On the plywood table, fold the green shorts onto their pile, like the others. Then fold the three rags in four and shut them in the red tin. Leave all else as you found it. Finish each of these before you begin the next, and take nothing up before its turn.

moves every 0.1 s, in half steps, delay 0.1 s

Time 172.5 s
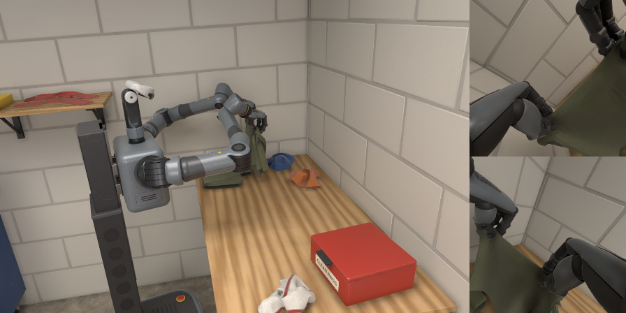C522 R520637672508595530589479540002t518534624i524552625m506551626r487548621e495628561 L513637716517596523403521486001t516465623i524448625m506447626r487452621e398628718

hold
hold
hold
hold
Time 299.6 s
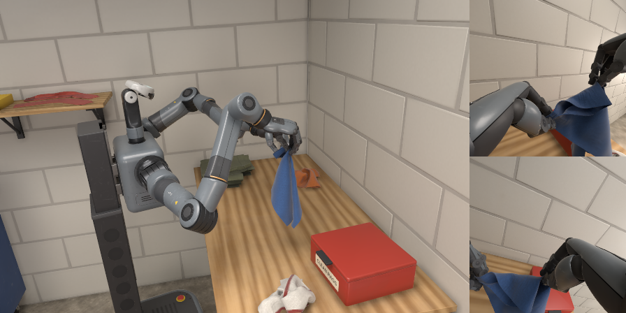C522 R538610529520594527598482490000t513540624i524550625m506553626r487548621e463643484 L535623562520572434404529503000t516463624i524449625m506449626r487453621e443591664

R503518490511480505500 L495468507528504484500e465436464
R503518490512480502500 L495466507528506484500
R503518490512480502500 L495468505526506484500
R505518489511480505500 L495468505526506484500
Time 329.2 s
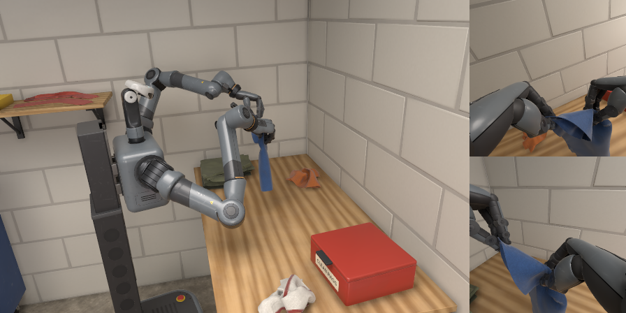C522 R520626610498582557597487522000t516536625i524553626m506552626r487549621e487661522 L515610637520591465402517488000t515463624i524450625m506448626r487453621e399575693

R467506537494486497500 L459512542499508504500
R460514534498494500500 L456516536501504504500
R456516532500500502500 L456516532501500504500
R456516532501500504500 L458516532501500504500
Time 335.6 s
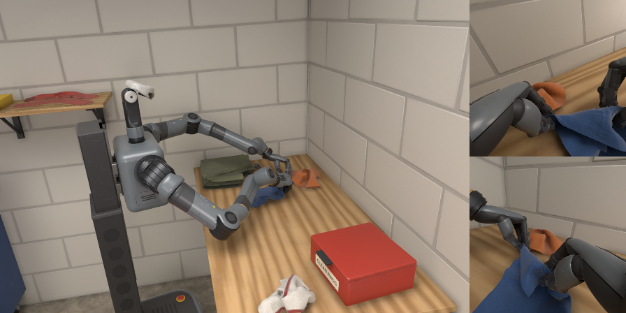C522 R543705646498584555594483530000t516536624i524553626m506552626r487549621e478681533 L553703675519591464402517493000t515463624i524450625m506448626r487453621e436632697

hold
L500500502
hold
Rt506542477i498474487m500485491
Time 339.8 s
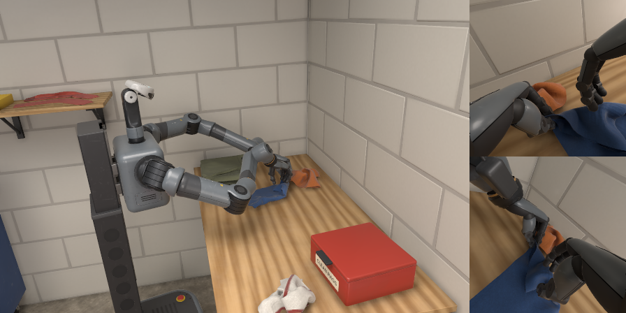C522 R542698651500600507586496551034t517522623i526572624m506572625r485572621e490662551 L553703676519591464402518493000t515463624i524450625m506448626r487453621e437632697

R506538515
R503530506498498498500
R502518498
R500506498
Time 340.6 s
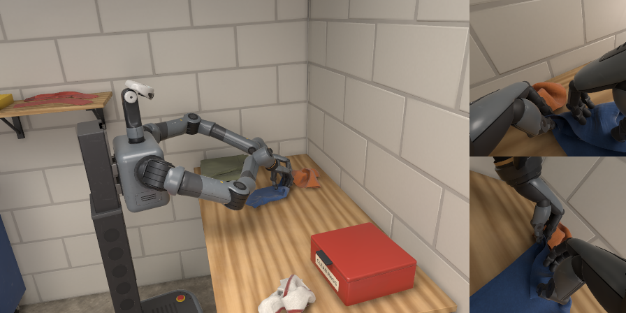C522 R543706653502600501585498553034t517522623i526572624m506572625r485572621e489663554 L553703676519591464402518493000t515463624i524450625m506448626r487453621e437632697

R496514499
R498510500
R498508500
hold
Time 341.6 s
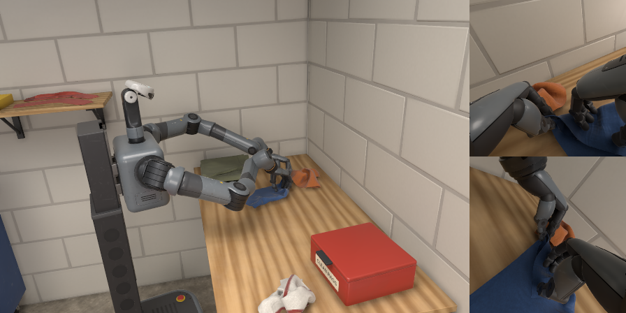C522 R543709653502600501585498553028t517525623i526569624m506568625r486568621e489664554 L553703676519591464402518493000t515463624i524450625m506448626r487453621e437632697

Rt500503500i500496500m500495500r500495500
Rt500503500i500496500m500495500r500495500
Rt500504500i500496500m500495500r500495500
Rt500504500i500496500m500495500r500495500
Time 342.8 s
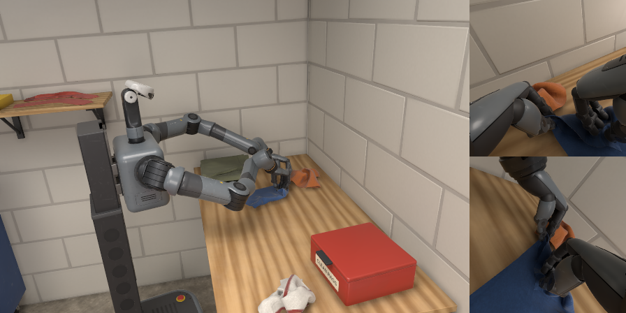C522 R543709653502600501585498553003t517534624i524555625m506551626r487549621e489664554 L553703676519591464402518493000t515463624i524450625m506448626r487453621e437632697

Ri499494499
Rt501512497i500494498m500495498
Rt503528489i499486494m500490495
Rt506541479i498478489m500485492
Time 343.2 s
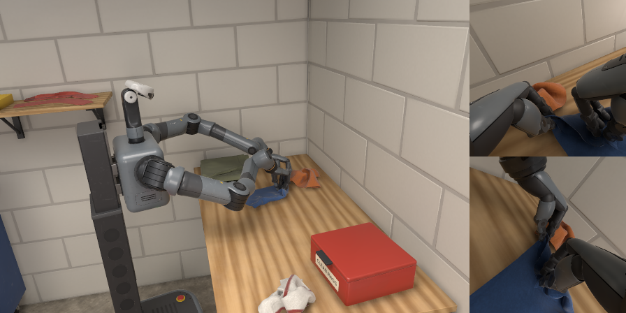C522 R543708653502600501585498553000t516536625i524551625m506551626r487547621e489664554 L553703676519591464402518493000t515463624i524450625m506448626r487453621e437632697

Rt507544476i498476488m500484491
hold
Rt507542476
hold
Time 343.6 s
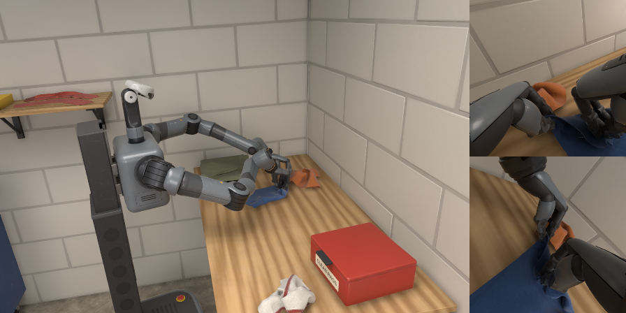C522 R543708653502600501585498553000t515539624i524550625m506551626r487547621e489664554 L553703676519591464402518493000t515463624i524450625m506448626r487453621e437632697

hold
Ri498477488
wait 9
Re500500500 Le491526509
Le482546515
L500500502e485546510
Le487548506
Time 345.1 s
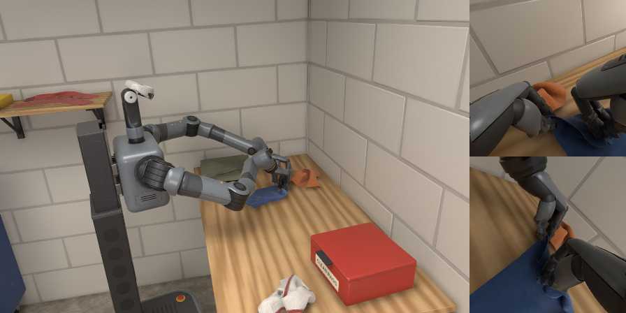C522 R543708653502600501585498553000t515539624i524550625m506551626r487547621e489664554 L553703676519591464402517493000t515463624i524450625m506448626r487453621e434639699

Le486552502
L500500500e488552500
L500498500500500498500e490548497
L500498502e491548493
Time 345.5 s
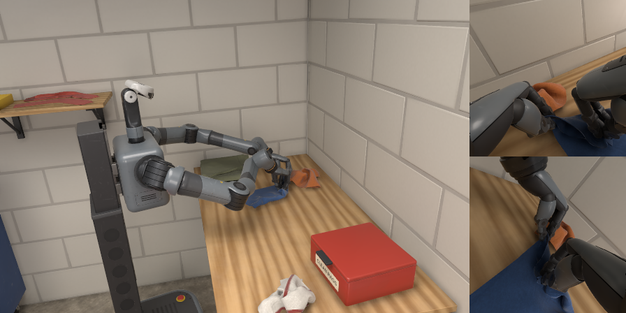C522 R543709653502600501585498553000t515539624i524550625m506551626r487547621e489664554 L553703675519591464402517493000t515463624i524450625m506448626r487453621e431650699

Le492552487
R499494496502500500500 L498496500497502496500
R501482494504498499500 L494492501493506493500
R501474492504496499500 L490486501491506491500
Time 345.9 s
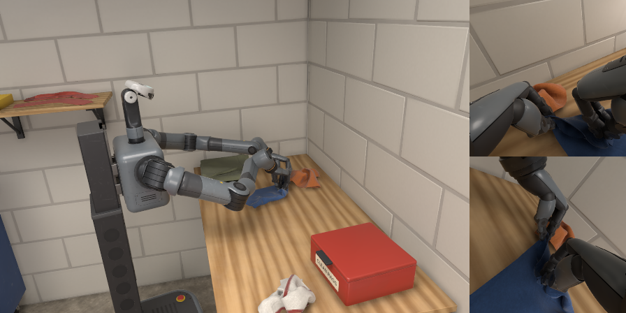C522 R543708653502600502584497553000t515539624i524550625m506551626r487547621e490663552 L553702676520591463402519494000t515463624i524450625m506448626r487453621e429657698

R499472492504494501500 L488486498491506491500
R498472486506492501500 L485476494495504491500
R501472480510490499500 L481466491499498492500
R501470476510486499500 L476460485501496496500
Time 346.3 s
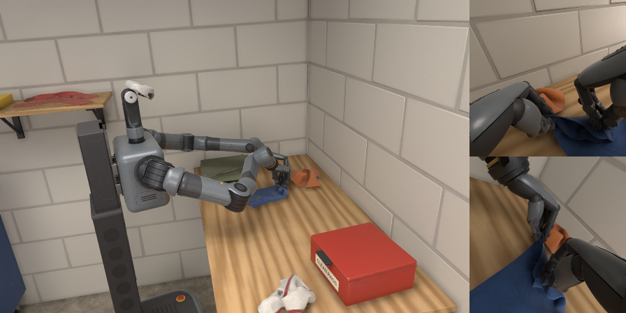C522 R542702650501600506581495558000t515539624i524549625m506551626r487547621e490663547 L550698675525587458403526496000t515463624i524450625m506448626r487453621e424658702

R501468474510486499500 L474458483503496496500
R492470471510482499500 L463462481506492497500
R483468466510478501500 L448468475508488497500
R479466461510478501500 L439468470510486497500
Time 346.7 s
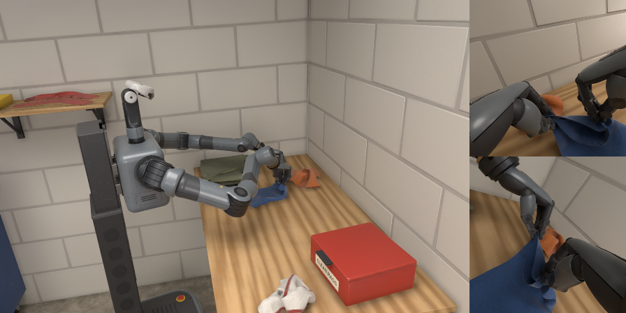C522 R542695645501599514574490567000t515539624i524549624m506551626r487547621e490662536 L543690671529588462404528491000t515463624i524450625m506448626r487453621e416658707

R476464459510476501500 L435468468512486496500
R471478462508478499500e492486443 L437480468510486499500
R463494469506480497500 L440498472508486501500
R458506471506482497500 L442508473508486501500
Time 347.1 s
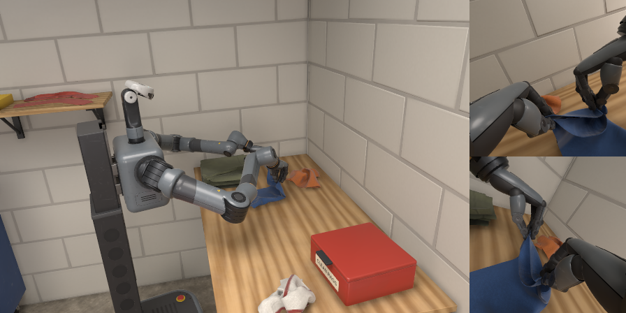C522 R535689637499598521561484577000t515539624i524548624m506551626r487547621e488660523 L530685664535590473406531483000t515463624i524450625m506448626r487453621e406663709

R456508472506482497500 L442510473508486501500
R469504478504486497500 L459508479506490501500
R487502490 L483504490
L498502500
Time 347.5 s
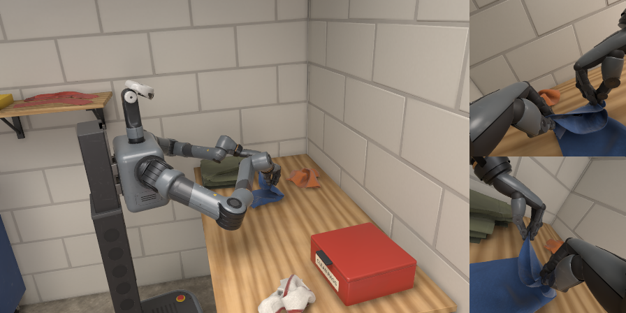C522 R528690632499597524552480583000t514540624i523547624m506552627r487547621e485660516 L520686660537591481408532477000t515463624i524450625m506448626r487453621e402667709

hold
hold
hold
hold
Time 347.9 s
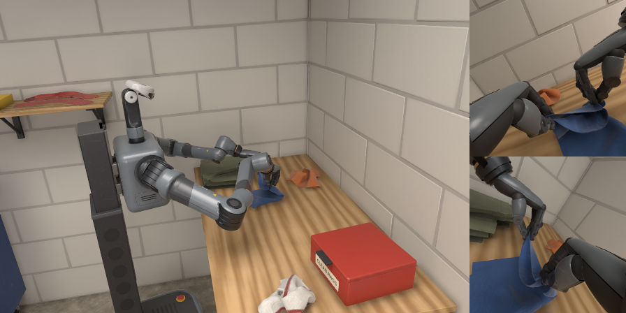C522 R528690632499597524552480583000t514540624i523547624m506552627r487547621e485660516 L520687660536591480408532477000t515463624i524450625m506448626r487453621e402667709

hold
hold
hold
hold
R480512489502496498500 L476514489504494499500
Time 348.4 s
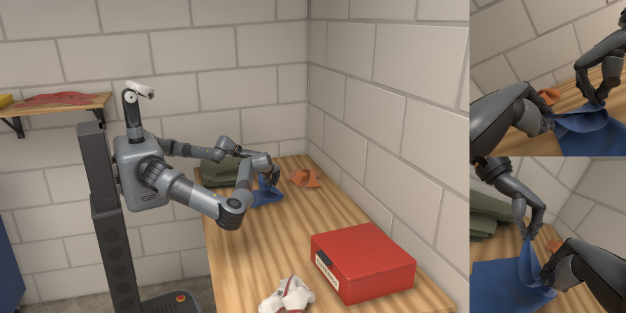C522 R528690632499597524552480583000t514540624i523547624m506552627r487547621e485660516 L520687660536591480408532477000t515463624i524450625m506448626r487453621e402667709

R463524477503490496500 L455528478506490499500
R452528470505486495500 L444534471508488497500
R452526472505486495500 L444532473508488497500
R461528477505488495500 L455532478506490497500
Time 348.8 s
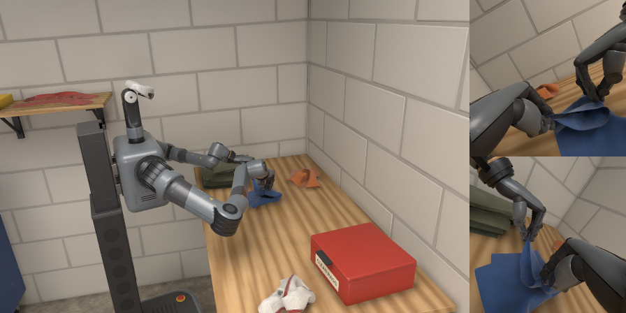C522 R519695628500596527544476587000t514540624i523547624m506552627r487547621e480662508 L509693655539591488411535472000t515463624i524450625m506448626r487453621e396674706

R467530482505490495500 L463532483506492497500
R470530484505492495500 L466532484506494497500
R472526484505492495500 L468530484506494499500
R476522487503492496500 L474526487504496499500
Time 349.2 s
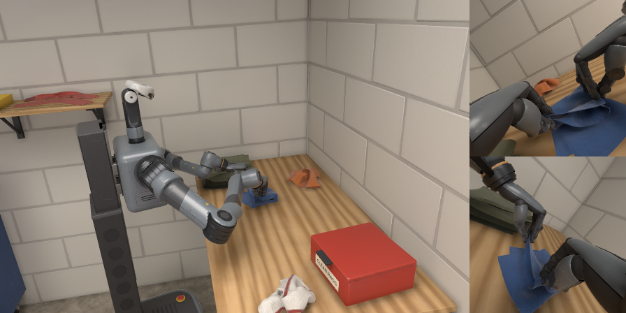C522 R512701624502595531537471588000t514540624i523547624m506552627r487547621e475664502 L501700652541591494413538468000t515463624i524450625m506448626r487453621e390680703

R483520490 L483520492502498500500
R487520492502496498500 L487520494502498502500e494504497
R489518493502496498500 L487518494502496502500e497504496
R493510495
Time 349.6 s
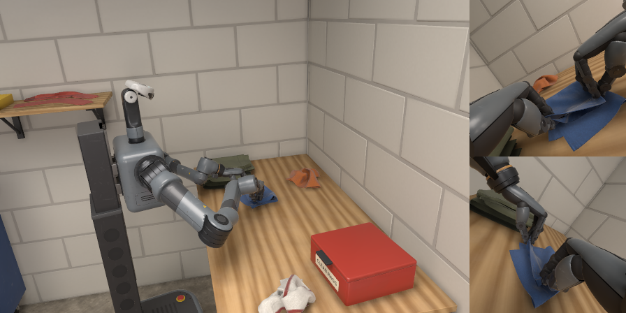C522 R509705623502595532533469589000t514540624i523546624m506552627r487547621e472665500 L498705650541591497414538467000t515463624i524450625m506448626r487453621e389681702

L496504499
hold
hold
R491500491498506500500 L490498499498500502500
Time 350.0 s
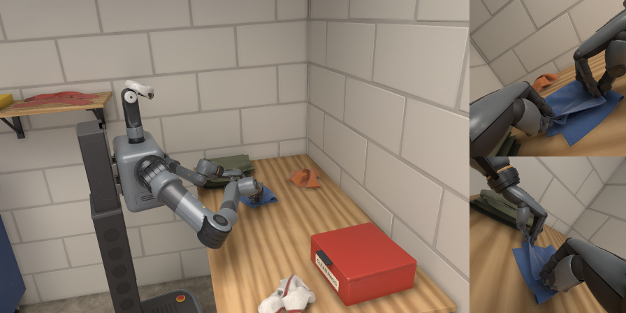C522 R508706622502595532533469589000t514540624i523546624m506552627r487547621e472665500 L498705650541591497414538467000t513459623i524450625m506451625r487453621e388682702

R481498482496512501500 L479498497499500504500
R477498479496514501500 L473498496499500504500
R481500480494514501500 L475500497499500504500
R492504487492514503500 L488504504499500506500
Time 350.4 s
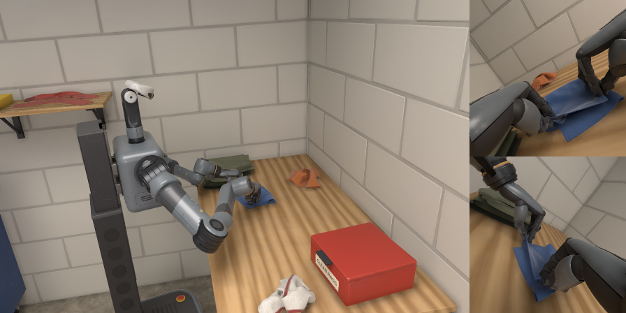C522 R504705619504595530541471587000t514540624i523547624m506552627r487547621e467669497 L493705648539592495413535466000t513459623i524450625m506451625r487453621e386682702

R505508493490512503500 L501506508501500510500
R512508498488510502500 L508506511501498510500
R514508498488510502500 L510506511499498510500
hold
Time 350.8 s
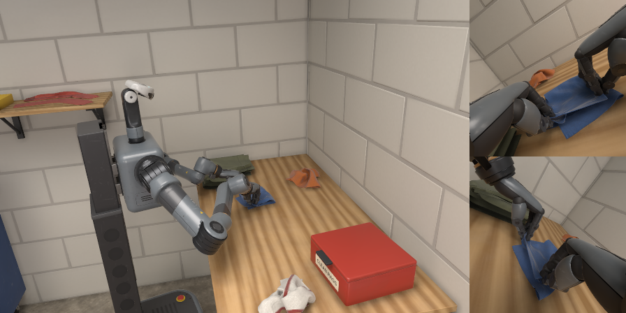C522 R505706619504597523548478585000t514540623i524548624m506553627r487547621e469671500 L494706649533594494411529466000t513459623i524450625m506450625r487453621e389681702

hold
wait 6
Lt509463479
R505506493t508534481i499484491m500486491r500503501 Lt508468483i498521489m500509494r500497500
R503506492t505514493i500500498m500499495r499512501 Lt505488495i500504497m500497498r499489501
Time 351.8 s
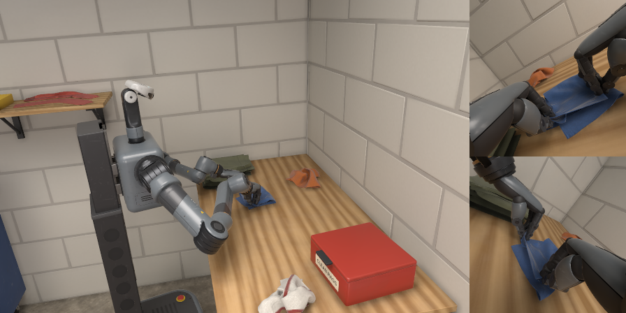C522 R505706619504597523548478585000t514540623i524548624m506553627r487547621e469671500 L494706649532595494410528466000t513459623i524450625m506450625r487453621e389681702

Rt503490500i502517501m500514499r498517501 L497502508t504511501i501487501m500487500r499485500
R503504492t504482501i502520501m500515499r498518500 L495500507t503519501i502483500m500484500r499484500
R499500494t503478502i502517500m500514499r499511499 Lt504521501i502481499m500483500r499491499
R495498495t501487501i501514499m500507499r499507500 L496498499t501512501i501488499r499492500
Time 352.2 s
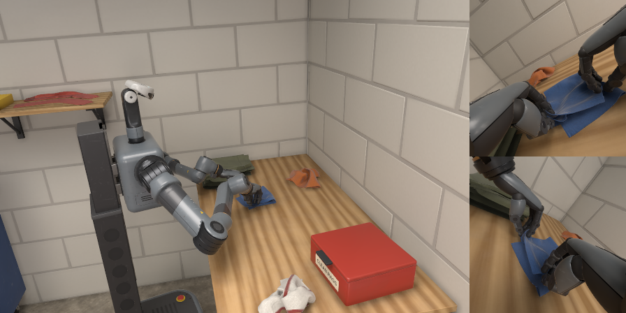C522 R505707618505597522549479585018t517531623i525565625m506566626r486565621e468670499 L493706650532595495410528466016t516470623i525436625m506437624r486437621e388681703

R495498495t500496500i500504499m500502499 L496498499t500503500i500497499m500496500
R497496494i500500501r500502500 L494496499i500502500
R495488493i500497501 L488488500m500502500
R493480491500502500500 L484480500t500499500
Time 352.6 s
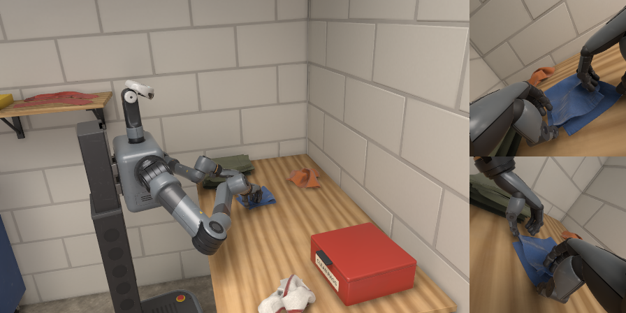C522 R504706617505597522549479585031t517524623i526572625m506570624r485570621e467669498 L492706649532595495410528466030t517476623i526430624m506430624r485431621e387681703

R495470493500506500500 L488472500500504500500
R497464496500510500500 L494464499500508500500e504478516
R502462498500514500500e508492501 L498462500502510500500e507474519
R502460500500516500500 L503460504500510502500e508474517
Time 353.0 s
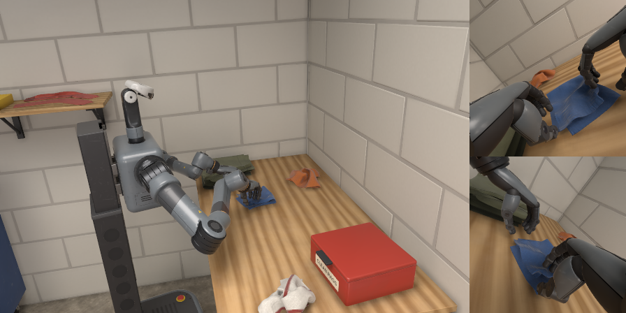C522 R503700615506597522553479582030t517524623i526570625m506570624r485570621e468668497 L490699649532595494409528469028t517476623i526431624m506431624r485431621e387677706

R510452503496518503500 L514450512499512506500e519466518
R521442507493518507500 L527442521499514510500e529454522
R530440510493520509500 L536438525500516512500e535448523
R530438510493522509500 L538436527500516512500e537448521
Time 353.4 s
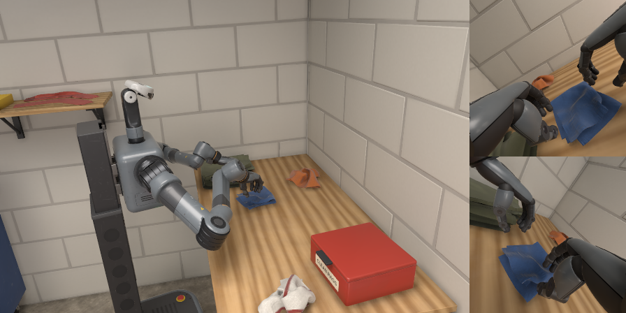C522 R507689616505598518564483575030t517524623i526570625m506570624r485570621e474664502 L494688652526596491405523477028t517476623i526431624m506431624r485431621e393668711

R527438508493522509500 L536436527500514512500e537450517
R525440507493520507500 L531440524500514512500
R515462506495512505500 L518462516
L507486505498504502500
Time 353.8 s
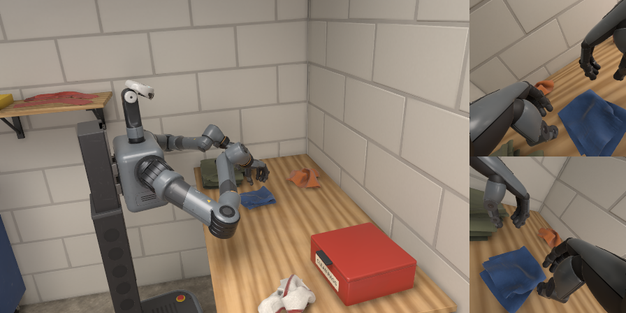C522 R512676617502599513576490564030t517524623i526570625m506570624r485570621e482660510 L501675658516598489402515488028t517476623i526431624m506431624r485431621e399659713

hold
hold
hold
hold
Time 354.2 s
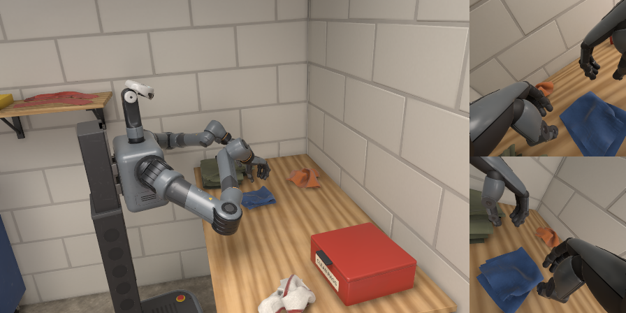C522 R512676618501599512576491564030t517524623i526570625m506570624r485570621e482660510 L501675658516598488402514488028t517476623i526431624m506431624r485431621e399659713

R502500500 L500502500
R502502500 L500502498
hold
hold
hold
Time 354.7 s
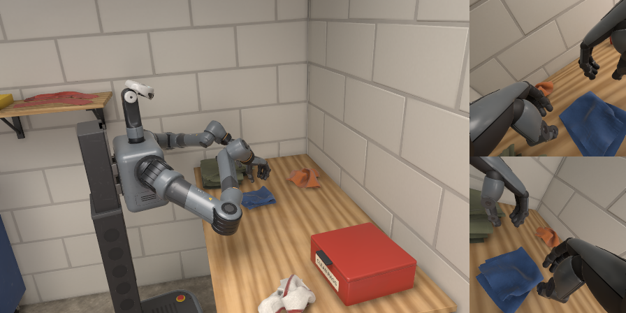C522 R513676618501599512576491564030t517524623i526570625m506570624r485570621e482660510 L501675658516598488402514488028t517476623i526431624m506431624r485431621e400659713

L528506514
L554512529502502500500
L565514536
L565516536502504500500
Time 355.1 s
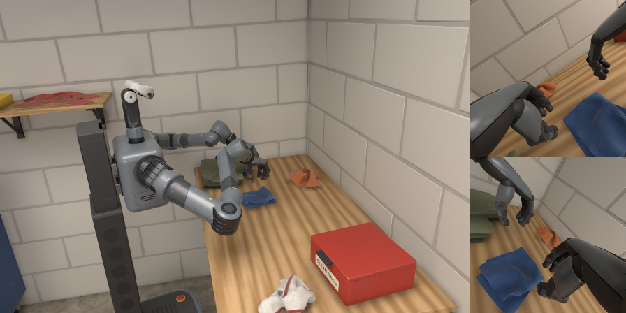C522 R513676618501599512576491564030t517524623i526570625m506570624r485570621e482660510 L511677663515598488402514489028t517476623i526431624m506431624r485431621e404659711

L563514536
L563514536502502500500
L565514536504502499500
L565514536504504499500
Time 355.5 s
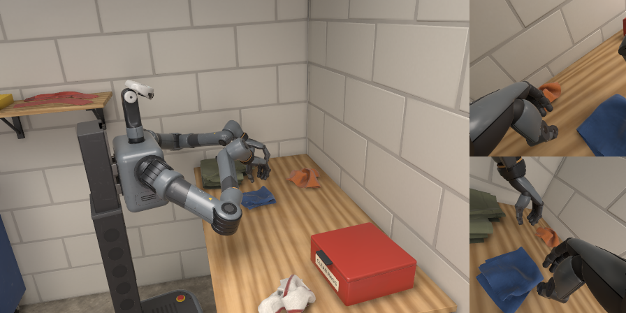C522 R513676618501599512576491564030t517524623i526570625m506570624r485570621e482660510 L524680670514598490401514492028t517476623i526431624m506431624r485431621e412659708

L565514536
L563514536502502498500
L563516536502502498500
L565514536502502498500
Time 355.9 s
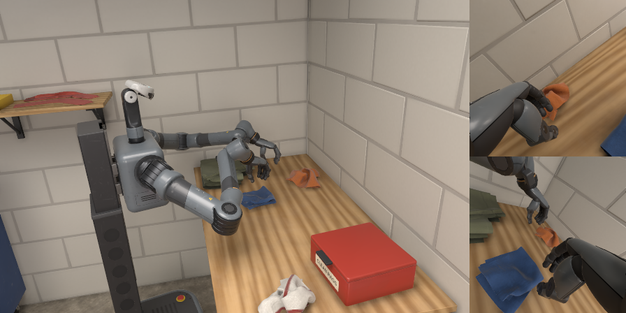C522 R513676618501599512576491564030t517524623i526570625m506570624r485570621e482660510 L539684678514599491401514495028t517476623i526431624m506431624r485431621e421658704

L565514536502502500500
L561514534504504499500
L537508519
hold
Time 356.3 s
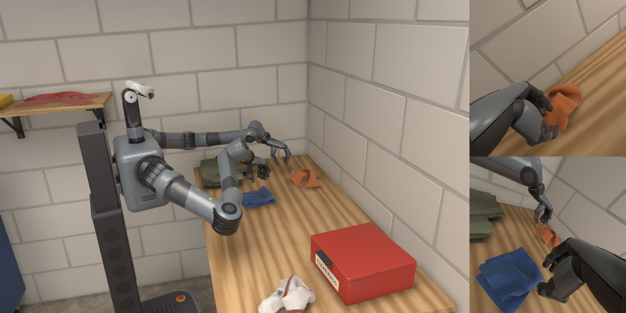C522 R513676618501599512576491564030t517524623i526570625m506570624r485570621e482660510 L550687684514599492401514497028t517476623i526431624m506431624r485431621e431655697

hold
L498498502
L500504502t500503500i500496500m500496500r500496500e501494504
L504526499503500506500t500506500i501494500m500494500r499494500
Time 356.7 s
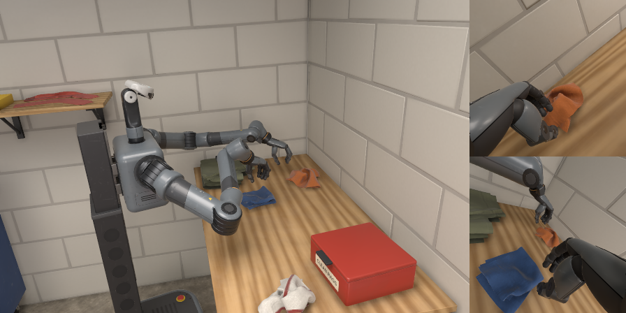C522 R513676618501599512576491564030t517524623i526570625m506570624r485570621e482660510 L550687685514599492401514497029t517476623i526430624m506430624r485430621e431655698

L506548497506502511500
L507560493506502513500
L507560493508502515500
L505558495508502515500
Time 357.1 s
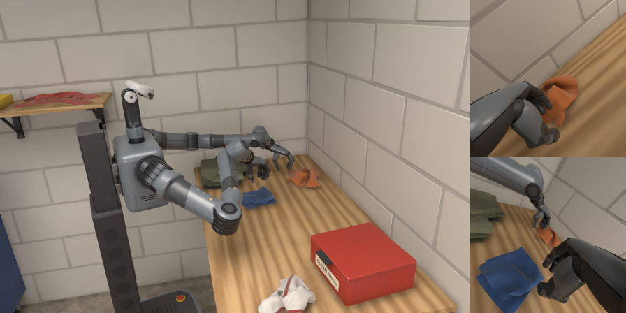C522 R513676618501599512576491564030t517524623i526570625m506570624r485570621e482660510 L552698684505600496400505499039t517481623i526425624m506425624r485425621e435655693

L505554495508504513500
L504536497505502507500
L502514498
L500502500
